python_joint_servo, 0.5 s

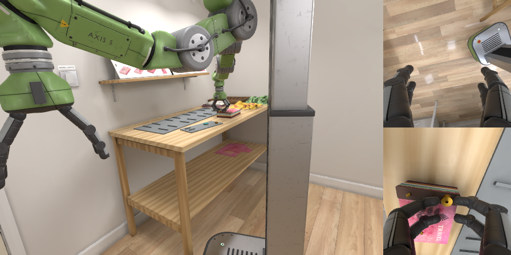R joints 72 29 18 37 26 -94 -36, 241 -726 41, -1 -10 -99, 99 -13 0, 24, tips 18 -20 131, 18 20 131, -18 20 131, -18 -20 131. L joints 56 -28 81 57 124 142 124, 291 509 195, 0 0 -100, -56 -83 0, 126, tips 18 74 147, 18 -74 147, -18 -74 147, -18 74 147. Torso joints 809. Base. Camera -43 743 324, 32 -91 -25, -95 -31 -7
right.servo_j([1.259, 0.500, 0.316, 0.652, 0.452, -1.643, -0.629])
right.gripper.move(0.024)
right.move_thumb(0.018, -0.020, 0.131)
right.move_index(0.018, 0.020, 0.131)
right.move_middle(-0.018, 0.020, 0.131)
right.move_ring(-0.018, -0.020, 0.131)
left.servo_j([0.981, -0.489, 1.417, 0.993, 2.172, 2.483, 2.162])
left.gripper.move(0.126)
left.move_thumb(0.018, 0.074, 0.147)
left.move_index(0.018, -0.074, 0.147)
left.move_middle(-0.018, -0.074, 0.147)
left.move_ring(-0.018, 0.074, 0.147)
torso.move(0.809)
base.move(0.000, 0.000, 0.000)

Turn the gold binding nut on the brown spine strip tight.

right.servo_j([1.273, 0.524, 0.263, 0.688, 0.574, -1.671, -1.747])
right.move_index(0.018, 0.021, 0.131)
